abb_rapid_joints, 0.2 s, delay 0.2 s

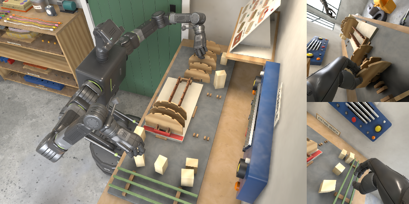R joints 146 78 -92 99 -88 93 -160, 455 -439 241, 3 0 -100, 100 0 3, 16, tips 15 32 124, 24 62 125, 7 62 125, -10 40 66, -21 39 60. L joints 110 72 -80 91 121 -74 -78, 532 345 111, 42 0 -91, 0 100 0, 1, tips 15 -38 124, 24 -54 126, 6 -55 125, -10 -40 62, -21 -40 55. Torso joints 160. Base. Camera 755 -819 1071, -30 58 -76, 92 37 -8
T_ROB_R: MoveAbsJ [145.5,78.5,-91.7,98.7,-88.4,93.1,-159.9], vmax, fine, tool0;
T_ROB_R: g_MoveTo 15.5;
T_ROB_R: Set_thumb [14.8,31.8,124.2];
T_ROB_R: Set_index [23.8,62.2,125.3];
T_ROB_R: Set_middle [6.6,62.3,125.2];
T_ROB_R: Set_ring [-9.7,40.0,65.7];
T_ROB_R: Set_little [-21.0,38.6,59.6];
T_ROB_L: MoveAbsJ [109.8,71.9,-79.8,91.0,121.3,-74.3,-78.0], vmax, fine, tool0;
T_ROB_L: g_MoveTo 1.5;
T_ROB_L: Set_thumb [15.2,-38.1,124.2];
T_ROB_L: Set_index [24.3,-54.5,125.9];
T_ROB_L: Set_middle [6.4,-54.7,125.5];
T_ROB_L: Set_ring [-9.9,-39.9,61.6];
T_ROB_L: Set_little [-20.8,-39.8,55.0];
Set_torso [160.3];
Set_base [0.0,0.0,0.0];

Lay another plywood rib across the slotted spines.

T_ROB_R: MoveAbsJ [145.6,78.5,-91.6,98.7,-88.4,93.2,-159.9], vmax, fine, tool0;
T_ROB_R: g_MoveTo 15.2;
T_ROB_R: Set_thumb [14.8,31.9,124.3];
T_ROB_R: Set_index [23.8,62.3,125.3];
T_ROB_R: Set_middle [6.5,61.5,125.1];
T_ROB_R: Set_ring [-9.8,40.8,65.1];
T_ROB_R: Set_little [-20.6,38.5,59.0];
T_ROB_L: MoveAbsJ [117.2,68.7,-79.8,87.6,122.1,-80.0,-74.1], vmax, fine, tool0;
T_ROB_L: g_MoveTo 0.0;
T_ROB_L: Set_thumb [16.0,-49.9,120.1];
T_ROB_L: Set_index [22.6,-47.5,123.4];
T_ROB_L: Set_middle [6.0,-49.1,122.8];
T_ROB_L: Set_ring [-9.9,-40.4,58.6];
T_ROB_L: Set_little [-20.7,-39.9,52.7];
Set_base [-0.1,0.0,0.0];
